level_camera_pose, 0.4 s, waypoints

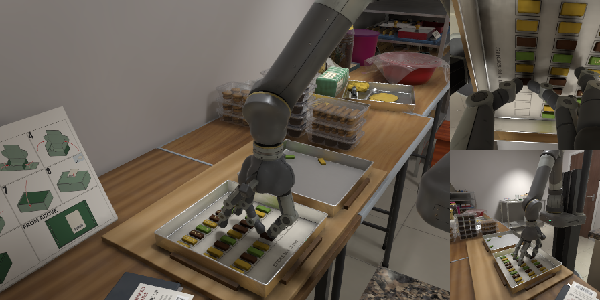R 87 553 775, 2 100 -1, -82 2 58, 7, tips 0 -16 175, 30 95 176, 0 15 177, -30 94 176. Camera 608, 0 43 90, 100 1 0
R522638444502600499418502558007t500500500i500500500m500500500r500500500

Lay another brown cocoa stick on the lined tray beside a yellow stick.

R522641444501600499419502558000t500504499m500494498
